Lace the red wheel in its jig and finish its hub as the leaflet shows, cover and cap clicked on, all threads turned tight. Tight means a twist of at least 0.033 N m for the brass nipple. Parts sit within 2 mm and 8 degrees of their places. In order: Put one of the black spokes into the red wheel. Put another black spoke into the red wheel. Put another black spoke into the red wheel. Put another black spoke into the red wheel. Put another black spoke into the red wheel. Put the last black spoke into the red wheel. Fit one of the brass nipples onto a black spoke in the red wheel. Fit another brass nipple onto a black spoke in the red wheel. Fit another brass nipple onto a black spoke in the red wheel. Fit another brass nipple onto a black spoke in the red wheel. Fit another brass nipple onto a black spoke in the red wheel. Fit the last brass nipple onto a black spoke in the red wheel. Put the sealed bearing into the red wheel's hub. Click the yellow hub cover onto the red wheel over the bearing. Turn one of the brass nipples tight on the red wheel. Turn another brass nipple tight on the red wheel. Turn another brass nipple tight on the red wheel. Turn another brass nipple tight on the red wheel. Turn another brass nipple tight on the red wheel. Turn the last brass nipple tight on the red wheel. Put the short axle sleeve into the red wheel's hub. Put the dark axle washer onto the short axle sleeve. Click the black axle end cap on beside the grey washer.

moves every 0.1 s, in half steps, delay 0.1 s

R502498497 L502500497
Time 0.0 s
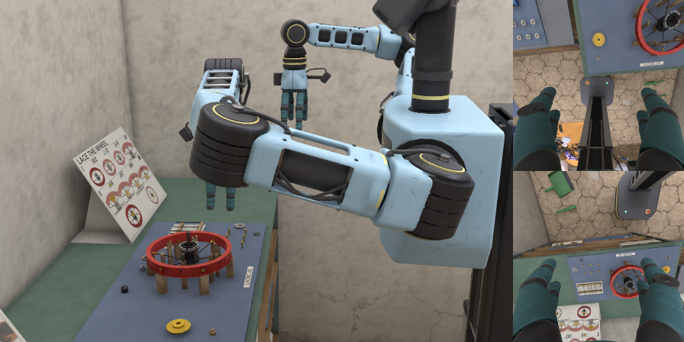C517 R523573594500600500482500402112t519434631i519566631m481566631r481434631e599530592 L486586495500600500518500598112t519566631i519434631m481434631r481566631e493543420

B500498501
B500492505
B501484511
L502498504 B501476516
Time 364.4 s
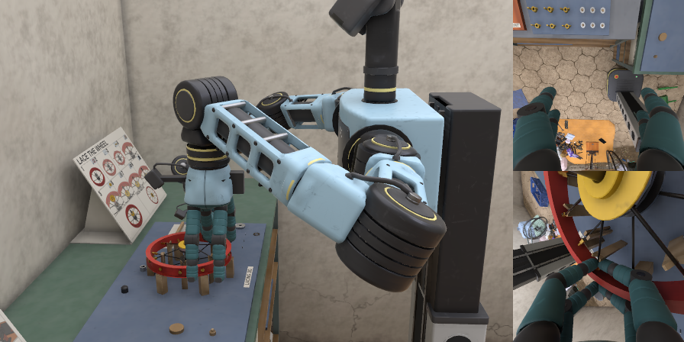C517 R476648575552574458449567554000t519492629i519507630m481505629r481495629e513574619 L484586430500600500507500600112t519566631i519434631m481434631r481566631e538560384

R501500498500500500500
R505498496519506507500
R505496496532510513500e507464516
R506494494540512515500
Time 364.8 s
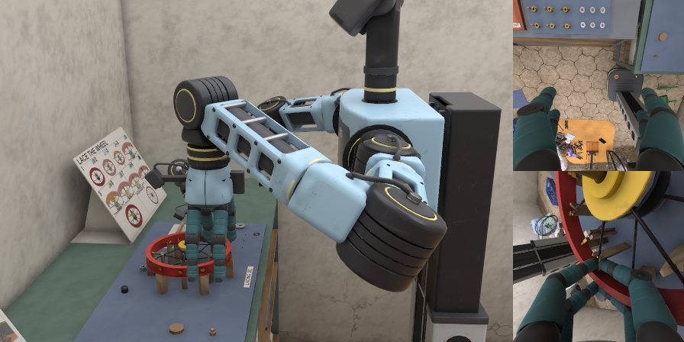C517 R476649575554571455449570550000t519492629i519507630m481505629r481495629e512575619 L484586430500600500507500600112t519566631i519434631m481434631r481566631e538560384

R505494496535510515500
hold
R501498498
R501498498 L502500501
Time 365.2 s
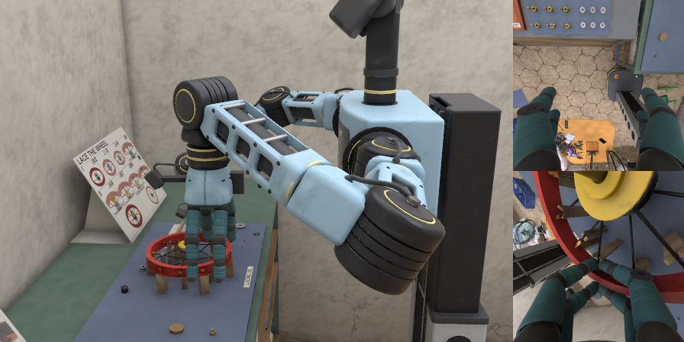C517 R476648575545583467448554566000t519492629i519507630m481505629r481495629e514569621 L484586430500600500507500600112t519566631i519434631m481434631r481566631e538561384

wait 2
Rt499510496i501483491m500485492r500515492
Rt500503499i500494498m500495498r500505498
Rt500499500i500501500m500501500r500499500
Rt500498500i500502500m500502500r500498500
hold
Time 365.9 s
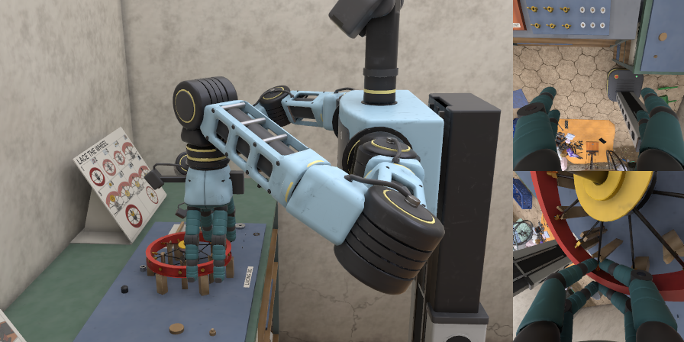C517 R476648575545584468448553566004t519490630i519510630m481508630r481492630e514569621 L484586430500600500507500600112t519566631i519434631m481434631r481566631e538561384

hold
R502498501502502501500
R502494501511504505500
R501488498526510511500t500499500i500501500m500501500r500499500
R504484490552518523500
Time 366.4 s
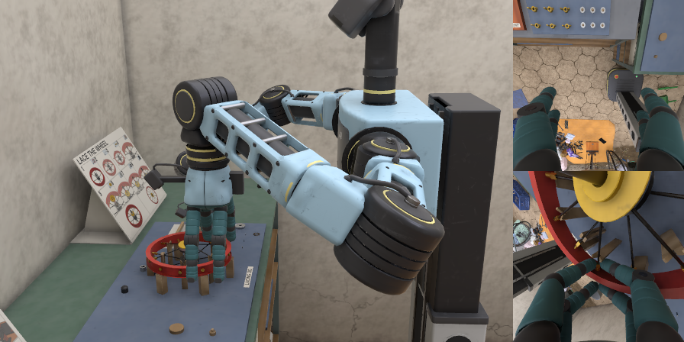C517 R476647575542586472448548571004t519490630i519510630m481508630r481492629e515567622 L484586430500600500507500600112t519566631i519434631m481434631r481566631e538561384

R508484484576526533500
R512488477596532543500t500499500i500502500m500503500r500497500
R514494473605536551500t500500501m500503501r500497501
R513504475604538555500t500499501i500501501m500503501r500497501
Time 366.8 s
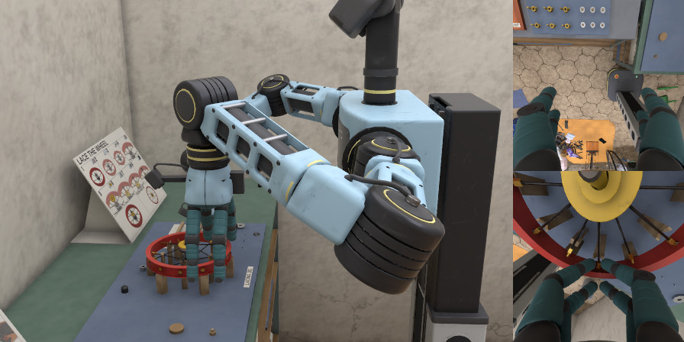C517 R477646573524597508455504589007t519488630i519511630m481510630r481490630e513561620 L485586430500600500507500600112t519566631i519434631m481434631r481566631e538561384

R511510479599536557500i500501501m500502501r500498501
R508514484582528551500r500498501
R506514490563520539500m500501501
R507512497542514526500
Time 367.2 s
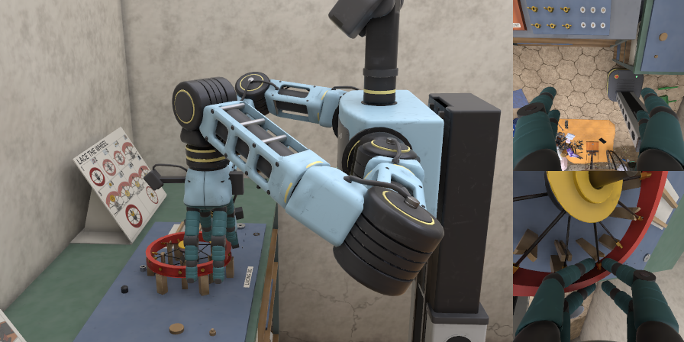C517 R478648570501580560483441579009t519488631i519513631m481512631r481488631e496558596 L484586430500600500507500600112t519566631i519434631m481434631r481566631e538561384

R506508501525508516500i500499500
Rt500502499i500494498m500495498r500505498
Rt500502499
hold
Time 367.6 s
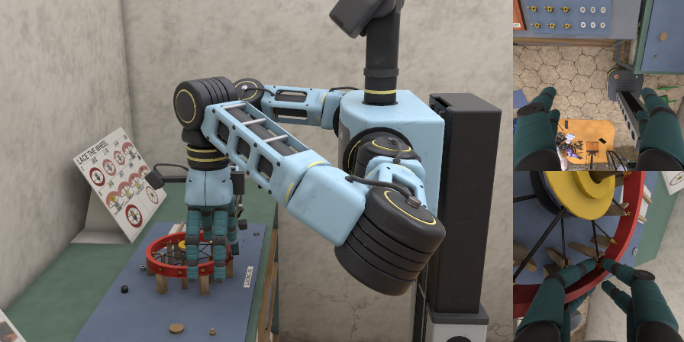C517 R478648570498573568490432572004t519490630i519510630m481510630r481490630e494560590 L484586430500600500507500600112t519566631i519434631m481434631r481566631e538561384

hold
hold
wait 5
Rt500501500i500495498m500498499r500502499
Rt500506498i500488494m500491496r500509496
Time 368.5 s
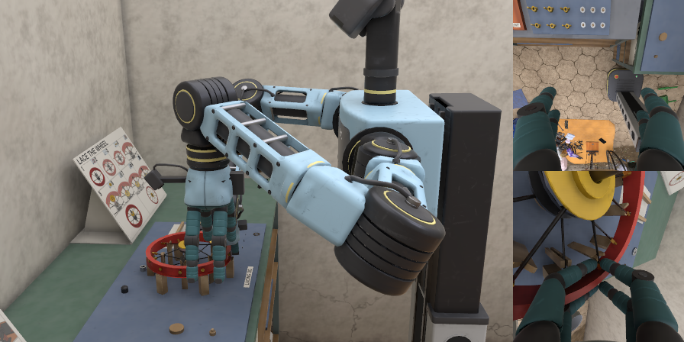C517 R478648570498573569490432572003t519491630i519510630m481508629r481492629e494560590 L484586430500600500507500600112t519566631i519434631m481434631r481566631e538561384

Rt500512495i500480489m500483491r500517491
Rt500513494i500478488m500481490r500519490
Ri500478488
R500500504492498495500t500512494m500482490r500518490
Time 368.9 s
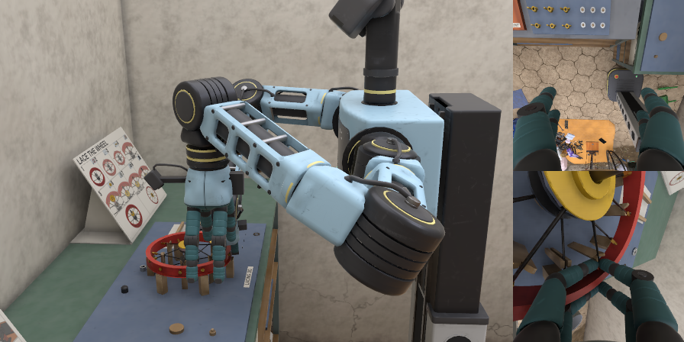C517 R478648570498573569490432572000t518493629i519508629m481505628r481495628e494560590 L484586430500600500507500600112t519566631i519434631m481434631r481566631e538561384

R499498509478494486500
R497496512461488476500
R498494515446482469500
R497494517437478465500
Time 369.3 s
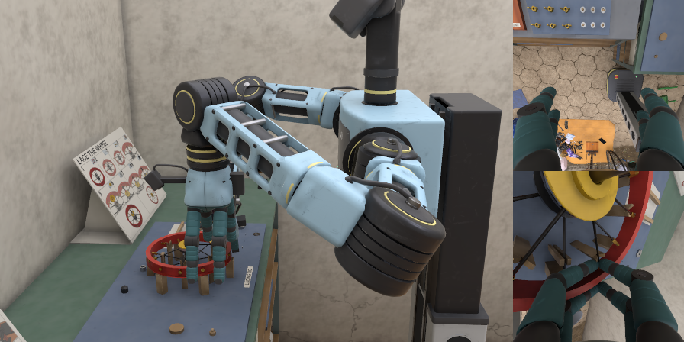C517 R478648571501580561484440579000t518493629i519508629m481505628r481495628e496558596 L484586429500600500507500600112t519566631i519434631m481434631r481566631e538561384

R494496517432478462500
R494498517431476464500
R494500517431476464500
R494504517430476466500t500507497i500484492m500487493r500513493
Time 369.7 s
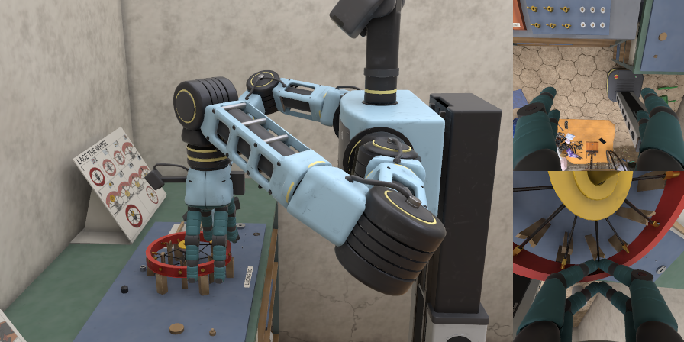C517 R477647572516596523462484591000t518494628i519507629m481505628r481495628e509558616 L485586430500600500507500600112t519566631i519434631m481434631r481566631e538561384

R492508516428476467500t501501500i500491496m500493497r500507497
R492510514428476467500t501497502i499498500m500498500r500502500
R492512514427476469500
R494514510427476469500t500501500m500497499e494548494
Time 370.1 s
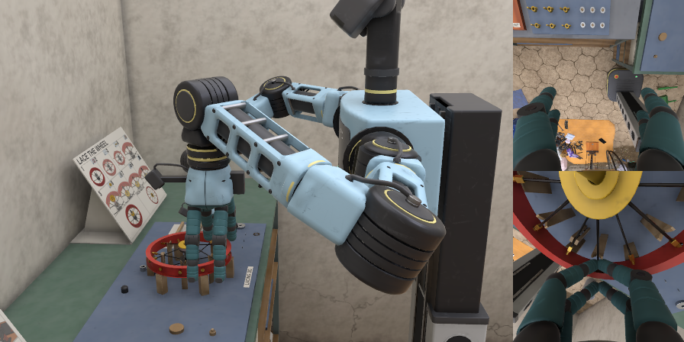C517 R476647574534593487450530582000t519493629i519506629m481506629r481494629e515565622 L485586430500600500507500600112t519566631i519434631m481434631r481566631e538561384

R495514508428478472500e481552481
R497512505438480475500
R498512503449484483500
R500508500469490490500
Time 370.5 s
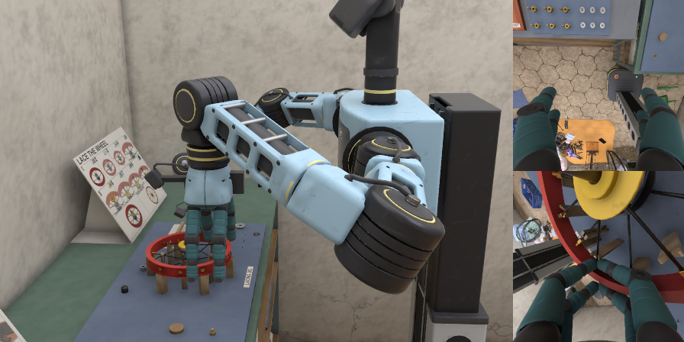C517 R475648576550577461449563559000t518492629i519506629m481507630r481493629e513571620 L484586430500600500507500600112t519566631i519434631m481434631r481566631e538561384

R504504498486496496500i499499500
R505502496508502503500
R507498493525508509500
R507496493537512513500
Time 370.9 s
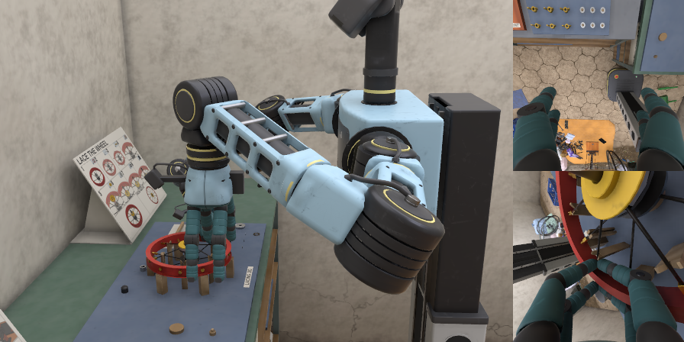C517 R475648576554570453450571549000t518492629i519506629m481507630r481493629e512574618 L484586430500600500507500600112t519566631i519434631m481434631r481566631e538561384

R508496491540512515500
R507498493530508512500
R503502495
R502504497
